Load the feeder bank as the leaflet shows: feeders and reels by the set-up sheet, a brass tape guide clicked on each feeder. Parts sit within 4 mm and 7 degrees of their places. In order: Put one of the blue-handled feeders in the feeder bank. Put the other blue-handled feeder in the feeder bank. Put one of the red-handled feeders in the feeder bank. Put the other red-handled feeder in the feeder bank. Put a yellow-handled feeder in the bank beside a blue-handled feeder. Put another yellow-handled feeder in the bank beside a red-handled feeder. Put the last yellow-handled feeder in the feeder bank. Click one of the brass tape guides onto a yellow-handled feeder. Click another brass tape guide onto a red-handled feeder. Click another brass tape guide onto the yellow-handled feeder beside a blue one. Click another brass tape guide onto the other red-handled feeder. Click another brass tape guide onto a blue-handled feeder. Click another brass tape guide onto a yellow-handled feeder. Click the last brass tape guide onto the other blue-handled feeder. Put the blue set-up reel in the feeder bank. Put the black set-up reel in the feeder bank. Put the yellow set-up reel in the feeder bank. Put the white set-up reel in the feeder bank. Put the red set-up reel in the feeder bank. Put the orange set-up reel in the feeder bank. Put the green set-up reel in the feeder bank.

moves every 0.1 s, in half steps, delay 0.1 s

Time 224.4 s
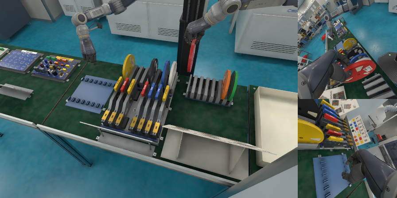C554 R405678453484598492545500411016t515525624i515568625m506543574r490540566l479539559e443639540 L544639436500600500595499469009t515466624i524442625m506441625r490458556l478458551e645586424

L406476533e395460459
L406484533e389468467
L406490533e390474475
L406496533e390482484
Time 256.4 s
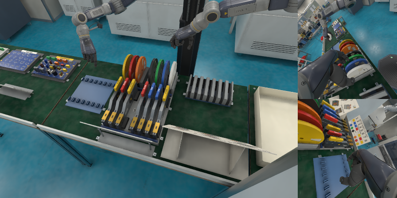C554 R405678453484598492545500411040t515509624i515584625m506543574r490540566l479539559e443639540 L535655447500600500595500469059t515491624i524416625m506416625r490460566l478461559e632583416

hold
hold
hold
hold
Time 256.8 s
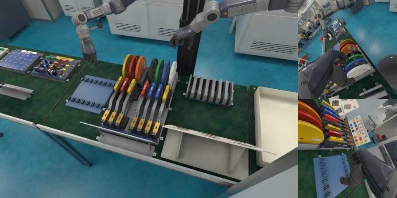C554 R405678453484598492545500411040t515509624i515584625m506543574r490540566l479539559e443639540 L535655447500600500595500469059t515491624i524416625m506416625r490460566l478461559e632583416

done
